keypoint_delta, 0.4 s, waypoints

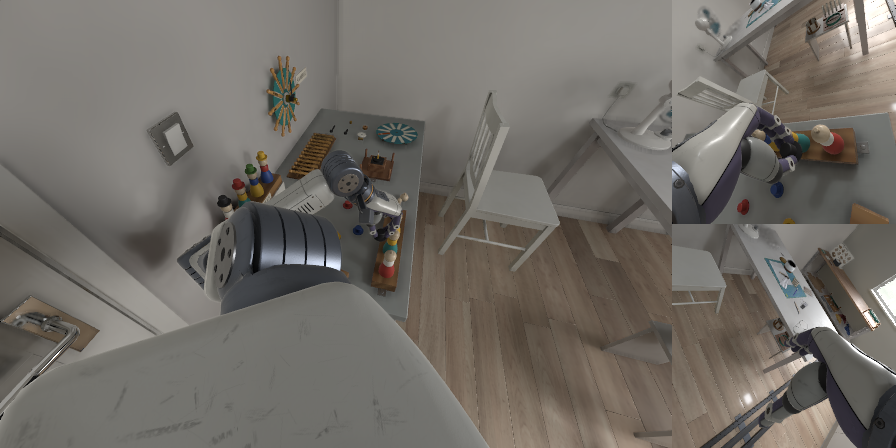R 517 195 174, 0 100 0, 94 0 33, 96, tips 15 -12 123, 21 106 124, 4 106 125, -13 107 122, -28 104 102. L 117 502 421, 0 100 1, -97 0 -25, 14, tips 15 -31 124, 24 -60 125, 7 -61 125, -10 -42 56, -22 -42 51. Base. Head 71 48. Camera 1435, 0 75 67, 100 0 0

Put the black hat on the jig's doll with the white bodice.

R500500500 L524490456514499503487499496t501487496i499507498m500506498r500500500l500500500 B500500500
